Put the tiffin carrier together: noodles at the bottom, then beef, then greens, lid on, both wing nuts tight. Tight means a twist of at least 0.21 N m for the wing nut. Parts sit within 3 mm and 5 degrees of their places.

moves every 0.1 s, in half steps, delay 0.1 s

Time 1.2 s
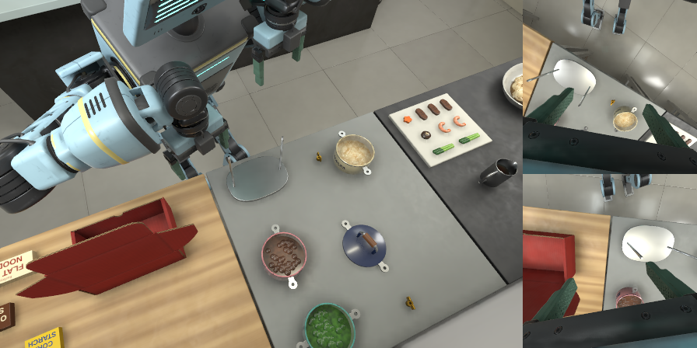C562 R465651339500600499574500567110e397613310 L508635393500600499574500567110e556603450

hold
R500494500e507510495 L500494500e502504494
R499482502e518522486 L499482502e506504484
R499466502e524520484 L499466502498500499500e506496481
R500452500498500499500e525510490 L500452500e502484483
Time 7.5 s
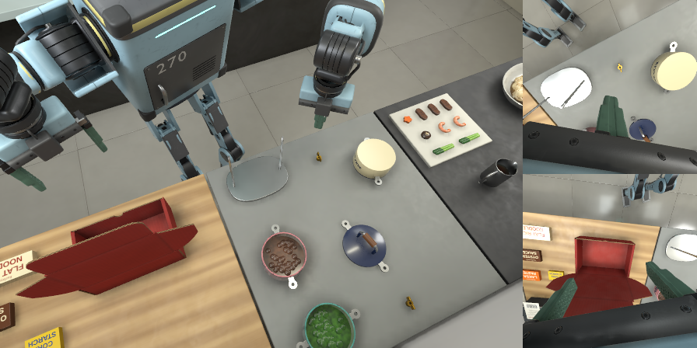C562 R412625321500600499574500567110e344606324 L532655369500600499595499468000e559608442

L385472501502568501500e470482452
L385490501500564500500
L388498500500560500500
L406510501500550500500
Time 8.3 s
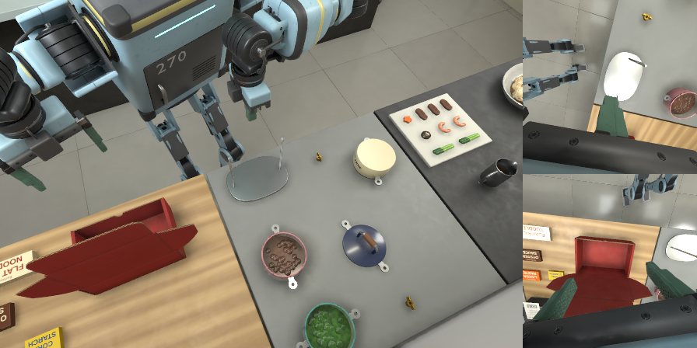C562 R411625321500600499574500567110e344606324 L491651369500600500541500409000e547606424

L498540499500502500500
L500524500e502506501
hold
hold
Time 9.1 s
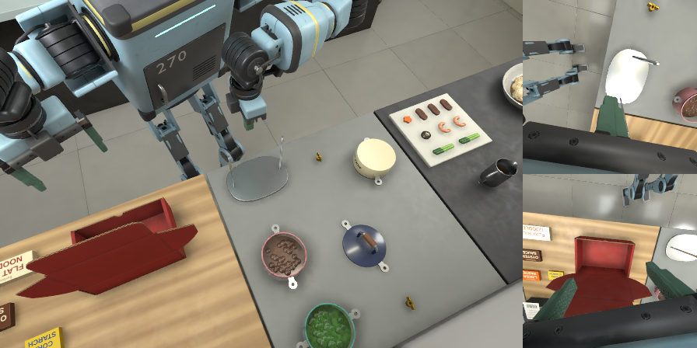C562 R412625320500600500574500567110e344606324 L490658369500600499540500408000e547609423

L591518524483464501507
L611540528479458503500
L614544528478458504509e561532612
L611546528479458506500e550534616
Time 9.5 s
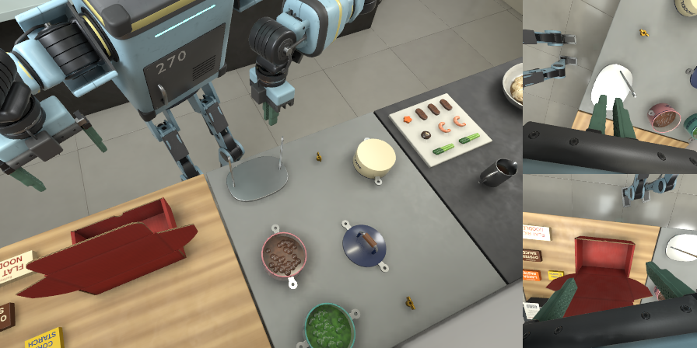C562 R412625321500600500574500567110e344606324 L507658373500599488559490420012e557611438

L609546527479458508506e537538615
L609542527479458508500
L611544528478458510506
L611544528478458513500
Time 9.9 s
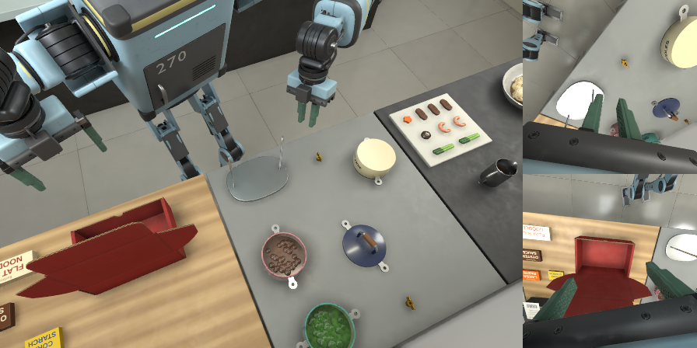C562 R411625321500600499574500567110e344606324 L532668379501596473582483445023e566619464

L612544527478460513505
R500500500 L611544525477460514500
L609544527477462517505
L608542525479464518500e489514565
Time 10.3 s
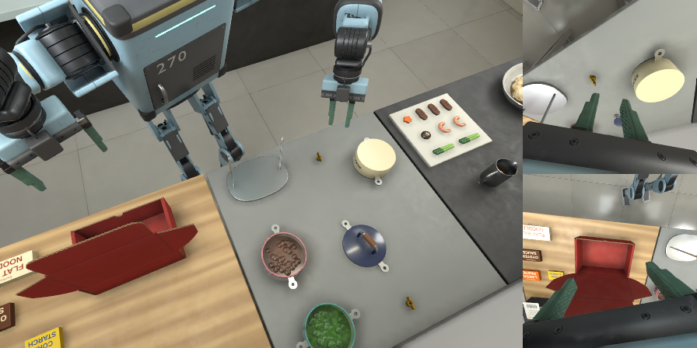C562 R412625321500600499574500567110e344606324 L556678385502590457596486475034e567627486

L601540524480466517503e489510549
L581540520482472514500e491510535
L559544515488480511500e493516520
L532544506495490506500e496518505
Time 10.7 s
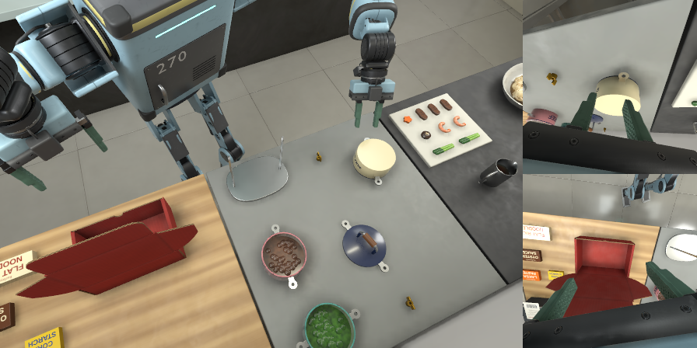C562 R412625321500600499574500567110e344606324 L577687391503583445600497501042e564630497

L509540502e498514499
L500524500
hold
hold
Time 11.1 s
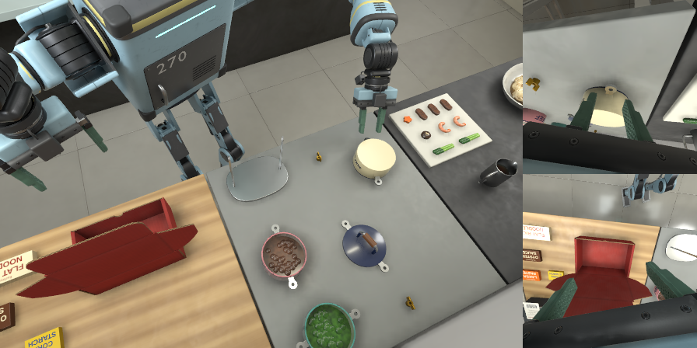C562 R412625321500600500574500567110e344606324 L582696392503582443600500505042e564633497

hold
L501518490500500500492
L502536483499500502490
L500538484
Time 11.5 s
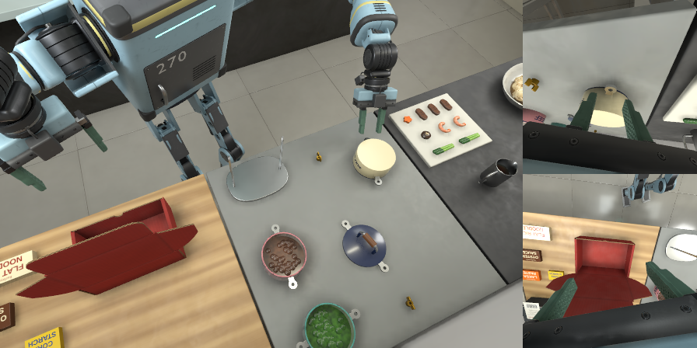C562 R412625321500600499574500567110e344606324 L582697391503582443600500505040e564633496

L501526487
L499520489
L501518490500500500468
L501512496
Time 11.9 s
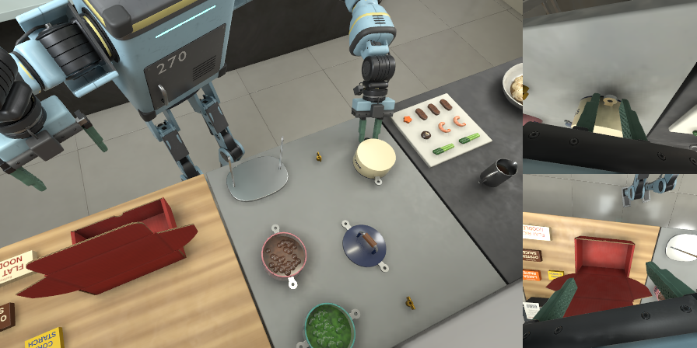C562 R412625321500600499574500567110e344606324 L582703388502582443600500505032e564637492

hold
hold
hold
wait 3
L500494500504500498500
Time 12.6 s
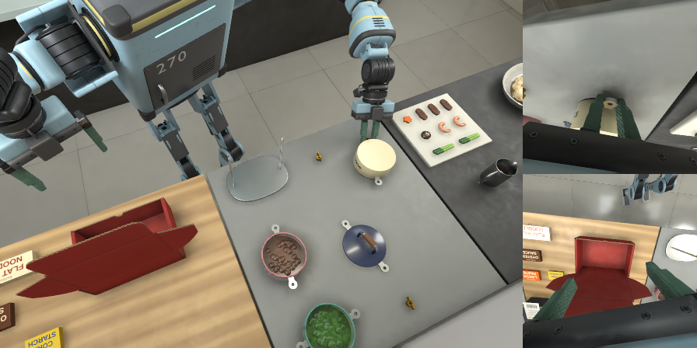C562 R412625321500600499574500567110e344606324 L582704387502582442600500505021e564637492

L500484500507500498500
L500470497507500498500
L500464497508500499500
L500458497511500502500
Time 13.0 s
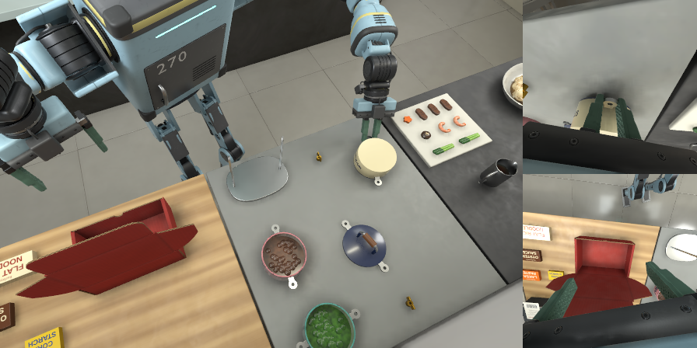C562 R412625321500600499574500567110e344606324 L582700387504584446600499505021e565636491

L501456496514500502500
L502454491517500502500e508472467
L503452487520500502500
L505448486523500501500
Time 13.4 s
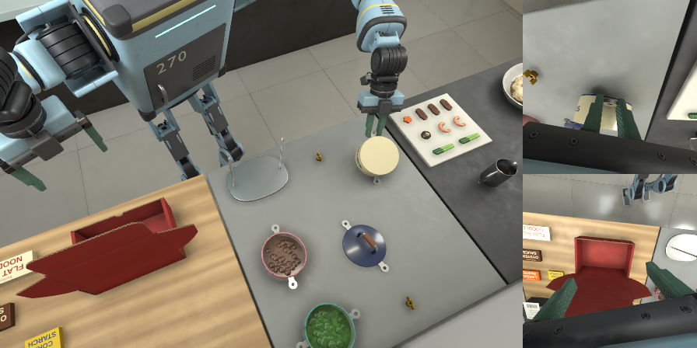C562 R412625321500600499574500567110e344606324 L582691385502590457600500505021e566631486

L505448486526502501500
L505446483527508500500
L503448481527514500500
L506452481528526498500
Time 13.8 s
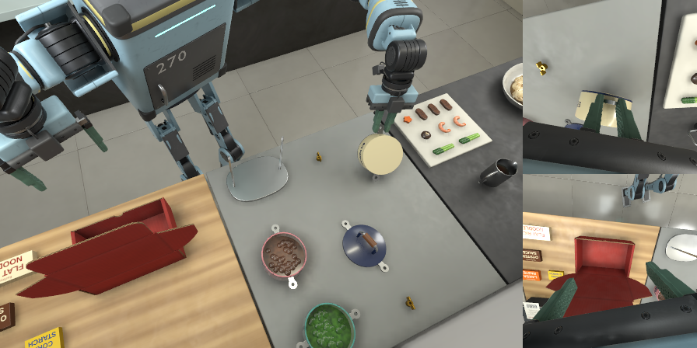C562 R412625321500600499574500567110e344606324 L583679382501597475600500501021e567625474

L506454481528538498500
L504458480528548495500
L504462480529556491500e479466423
L503468481527564487500e478466428
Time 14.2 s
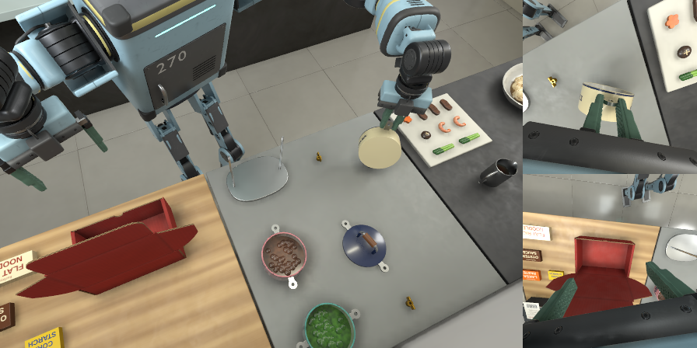C562 R412625321500600499574500567110e344606324 L584670378499600497596500471021e565619457

L505474483524570484500e479474442
L506480484520574483500e483480459
L506488487519578482500e489484477
L504494490517580478500e497486495
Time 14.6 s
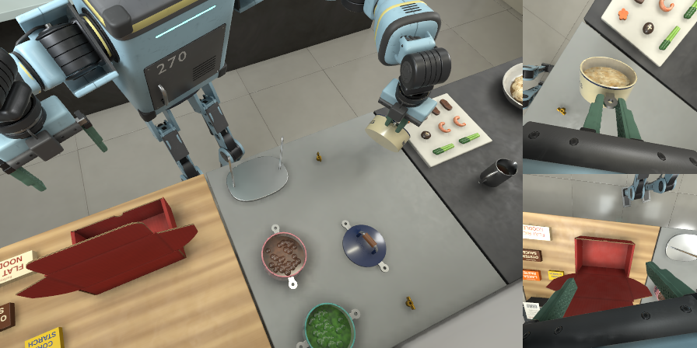C562 R412625321500600499574500567110e344606324 L585665374514598512567499426021e560613444

L502498491513580476500e504488511
L502498494508578478500e510492528
L501496496504574480500
L500500500503568481500
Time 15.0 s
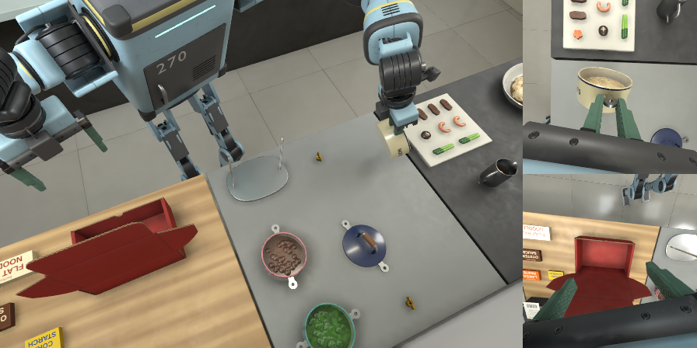C562 R412625321500600499574500567110e344606324 L586664372536593505514500401021e561611446

L500498500499562483500
L500498500498556487500e513494549
L499498502498548490500
L498496499498536493500
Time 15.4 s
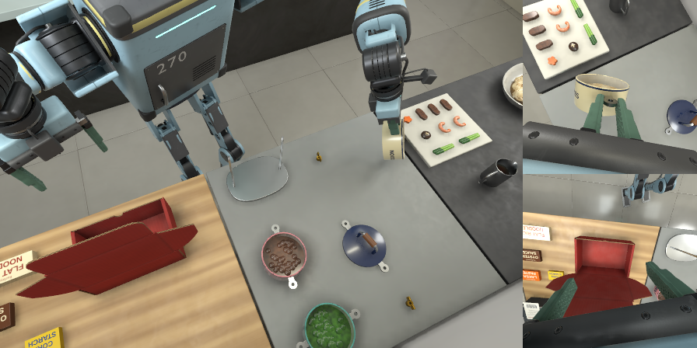C562 R412625321500600500574500567110e344606324 L586664372545588486469500405020e564610457

L500498500497526495500
hold
L500500500501504498500
L498498499501500498500
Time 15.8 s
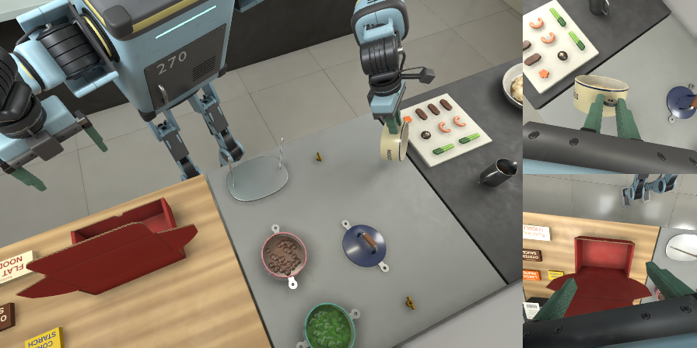C562 R412625321500600499574500567110e344606324 L586664372544587477454500411020e566611462

hold
hold
L499508502
L499520502
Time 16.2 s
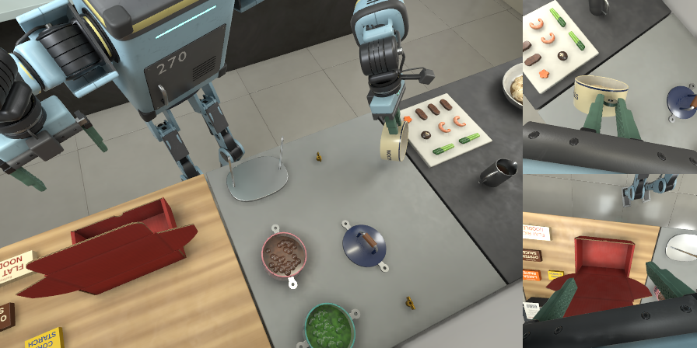C562 R412625321500600499574500567110e344606324 L586665372545587477454501411020e566611462

L500526500
L500524500
L495522503
L488522508500500497500
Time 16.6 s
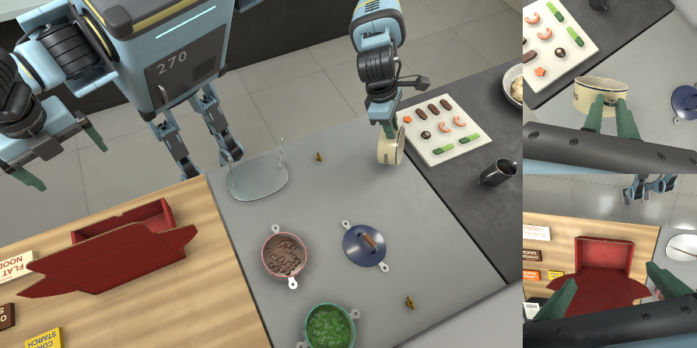C562 R412625321500600500574500567110e344606324 L586670372545587477454501411020e566613462

L475524513498500496500
L466524518498500493500
L462524522498500493500
L462524522498500493500e501504508
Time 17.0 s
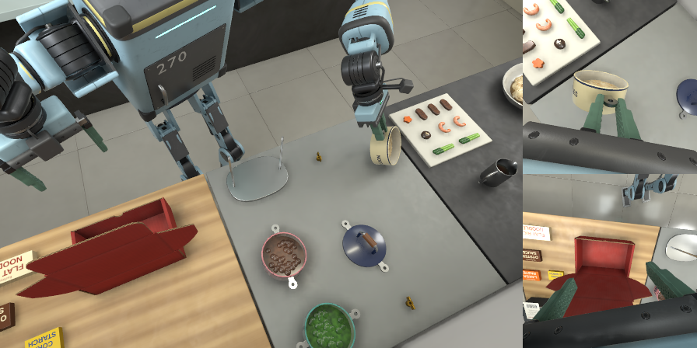C562 R412625321500600499574500567110e344606324 L580676375548584476454501411020e566616463

L462524520498500493500
L463528521499500492500
L466532521499500492500
L469532518499500492500
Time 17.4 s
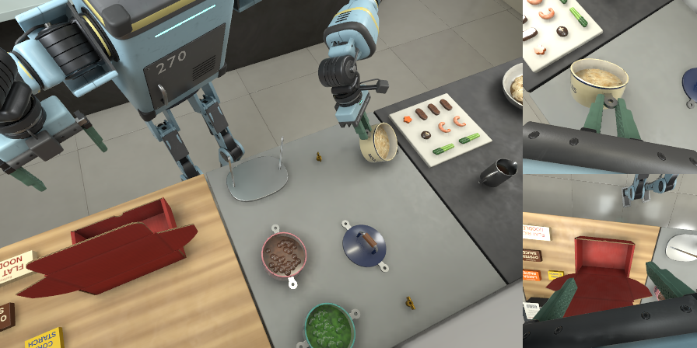C562 R412625321500600500574500567110e344606324 L572681379553581474454502411020e566618465

L470536516498500493500
L474538514498500493500
L479538511500500494500
L482534508500500494500
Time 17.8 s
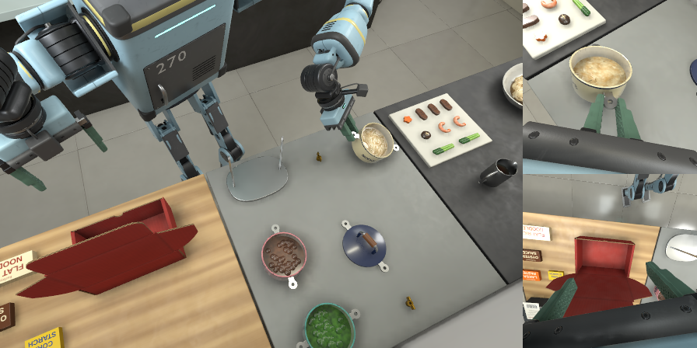C562 R412625321500600500574500567110e344606324 L566689383558577473454504411020e566622464

L486528507498500496500
L488524505498500496500
L490518505
L492516503500502497500
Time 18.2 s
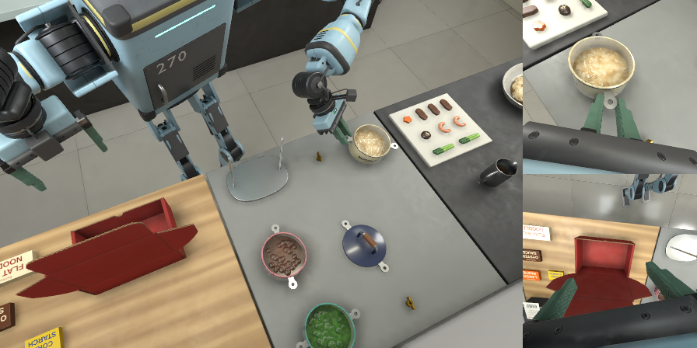C562 R412625321500600499574500567110e344606324 L563695384561574473455504411020e566626463

L495516503500502497500
L495514503500500497500
hold
hold
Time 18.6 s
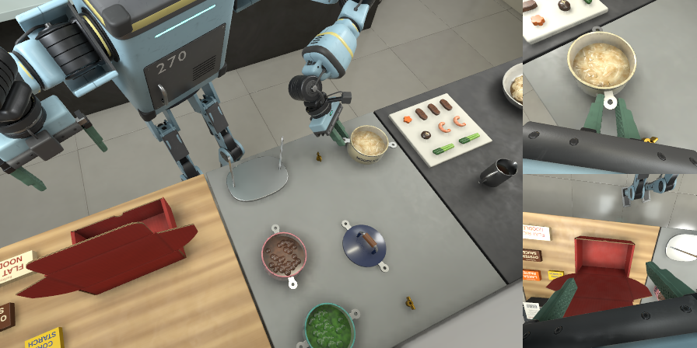C562 R412625321500600499574500567110e344606324 L562698385563573472455504411020e565629462

hold
L500500500500500500500
hold
hold
hold
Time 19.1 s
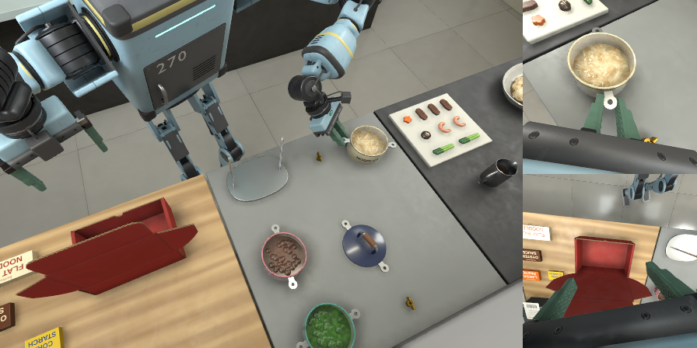C562 R412625321500600499574500567110e344606324 L562698385563572471455504411020e565629462

hold
hold
hold
hold
L500500500500500500511
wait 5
L497498500
L489490504502502501500
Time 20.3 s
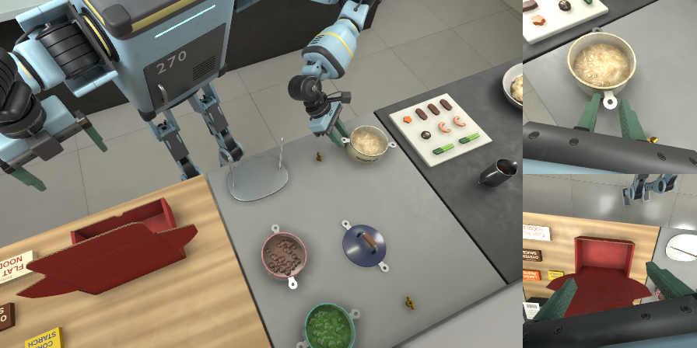C562 R412625321500600499574500567110e344606324 L562698385563573471455504411031e565629462

L485478508
L496460510502498507500
L516452512504492520508
L548460518509482545500e507494562
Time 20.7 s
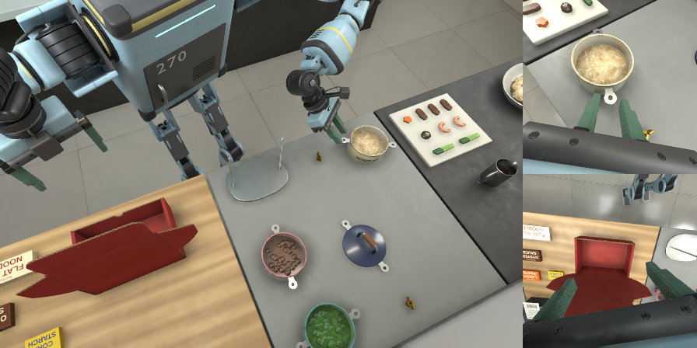C562 R412625321500600500574500567110e344606324 L560693386561574472454504411031e566626464

L573474529513472567505e503526572
L579482534516468573500e501520544
L570480532519468567500
L551486524518474553500
